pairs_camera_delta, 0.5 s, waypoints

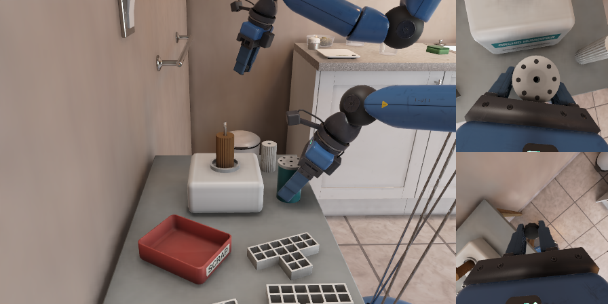R 41 -232 1028, -31 77 55, 52 -35 78, 28. L 132 70 809, -51 70 50, 32 -38 87, 70. Base. Camera 428, 1 -91 -41

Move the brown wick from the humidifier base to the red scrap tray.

R: position x=+0 y=+0 z=+0 grip=-28 | L: position x=+0 y=-14 z=-6 grip=+5 | base forward=+0 left=+0 turn_left=+0.0
